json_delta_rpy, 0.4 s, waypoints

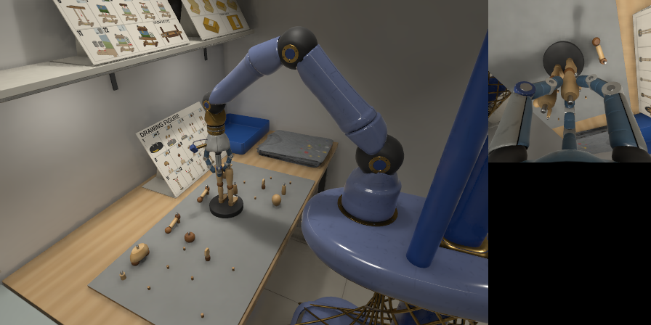R 558 -43 972, 0 1 -100, 50 -87 0, 26, tips 0 -21 146, 18 10 147, -19 11 146. Base. Camera 111 728 1514, 36 -79 -50, -92 -40 -3

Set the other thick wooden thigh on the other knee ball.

{"arm": {"position": {"x": 0.1, "y": -0.3, "z": 8.7}, "grip": 0.30, "thumb": {"thumb_x": 0.0, "thumb_y": -10.7, "thumb_z": -0.7}, "index": {"index_x": 8.8, "index_y": 5.6, "index_z": -0.9}, "middle": {"middle_x": -8.4, "middle_y": 5.5, "middle_z": -0.7}}}
